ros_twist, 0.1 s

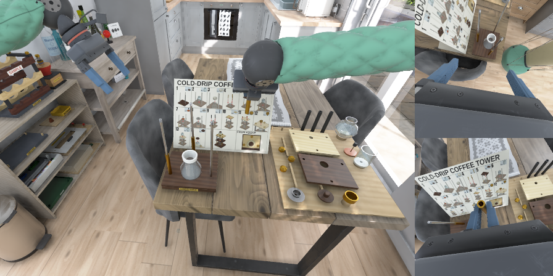R 695 -191 338, 70 -14 -70, -20 -98 0, 13. L 737 204 378, -10 -52 -85, -98 19 1, 110. Base. Camera 147 -8 646, 75 -7 -66, -9 -100 0

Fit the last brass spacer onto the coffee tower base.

right_twist: {linear: {x: -0.102, y: 0.198, z: 0.088}, angular: {x: 0.00, y: 0.00, z: 0.03}}
right_gripper: {position: 0.009}
left_twist: {linear: {x: -0.001, y: 0.004, z: 0.000}, angular: {x: 0.00, y: 0.00, z: 0.00}}
left_gripper: {position: 0.110}
cmd_vel: {linear: {x: 0.000, y: 0.000}, angular: {z: 0.00}}
